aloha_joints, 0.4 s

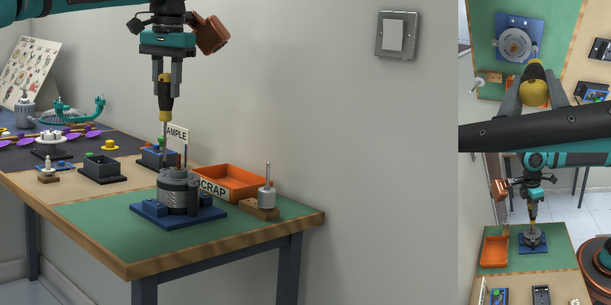R joints 4 3 81 0 96 -7, 684 -54 255, 0 1 -100, -4 100 1, 32. Camera -278 -803 442, 83 51 -25, 53 -85 4
[0.077, 0.048, 1.416, 0.000, 1.669, -0.119, 0.29]

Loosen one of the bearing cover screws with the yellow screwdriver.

[0.075, 0.045, 1.419, -0.007, 1.670, 0.939, 0.20]
